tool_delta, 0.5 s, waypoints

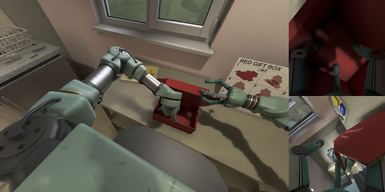R 291 375 334, -79 21 58, -46 44 -77, 77, tips 0 -46 147, 46 22 147, -36 25 146. L 160 570 319, 20 95 24, 61 -32 73, 82, tips 0 50 146, 42 -25 146, -41 -26 146. Base. Head 27 52. Camera 596, 0 78 62, 100 0 0

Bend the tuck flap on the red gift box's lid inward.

R514493440493503532497t500500500i494500500m497499500 L500495515498501498515t500500500i499489502m483498502 B500500500
